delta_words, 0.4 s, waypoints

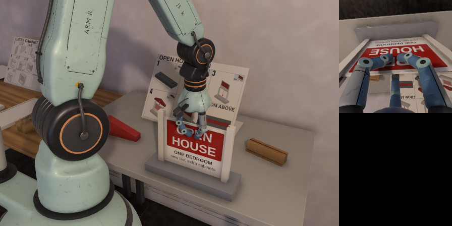R 75 424 694, 4 100 6, -46 -4 89, 13, tips 0 -15 146, 12 5 146, -14 8 147. Base. Camera 595, 0 46 89, 100 0 0

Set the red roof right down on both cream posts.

R left 1 up 21 open 20t500490500i509507501m492504500 B500500500
